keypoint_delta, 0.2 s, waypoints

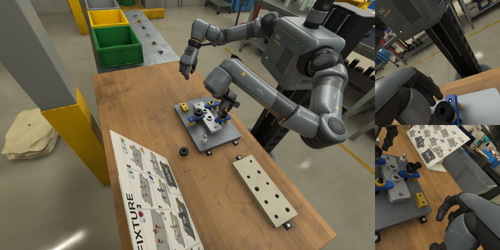R 42 494 747, 0 100 0, -51 0 -86, 24, tips 17 18 107, 26 74 109, 6 44 75, -13 40 66. L 199 514 525, 0 100 1, -66 0 -75, 39, tips 17 -16 124, 26 -72 125, 6 -71 124, -14 -65 121. Base. Camera 626, 5 76 64, 100 -7 0

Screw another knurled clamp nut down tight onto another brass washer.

R500500500503500504498500496t500500500i500500500m500501499r500500500 L491481493497500488504500510t500504500i501493500m500492500r499490500 B500500500
